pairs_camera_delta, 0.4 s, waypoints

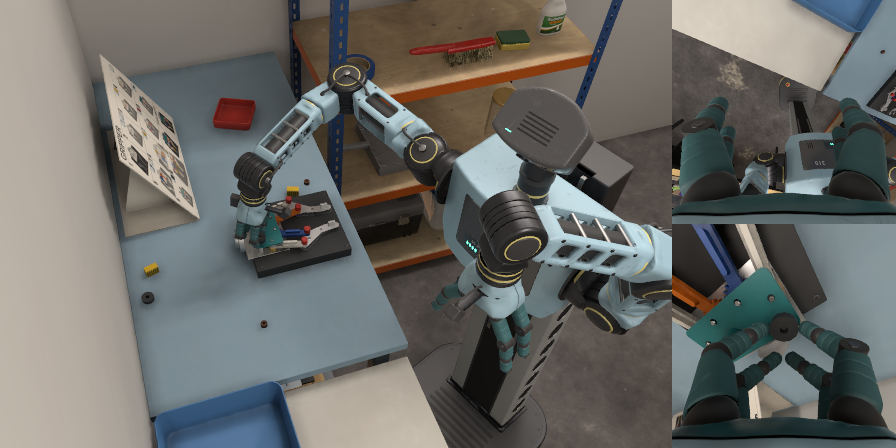R -202 25 1660, -11 63 77, -26 73 -63, 30, tips 18 -23 131, 19 23 131, -19 9 127, -19 -10 127. L 207 147 989, -2 65 76, -65 -59 48, 112, tips 19 66 131, 19 -66 131, -19 -66 131, -19 66 131. Base. Camera 1375, 2 -65 -76

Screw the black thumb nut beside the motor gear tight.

R: position x=+4 y=+12 z=-11 rotation rx=+1.2 ry=-35.3 rz=-41.7 grip=+5 thumb thumb_x=+0 thumb_y=-3 thumb_z=+0 index index_x=+0 index_y=+2 index_z=+0 middle middle_x=+0 middle_y=+15 middle_z=+4 ring ring_x=+0 ring_y=-14 ring_z=+4 | L: position x=+0 y=+0 z=+0
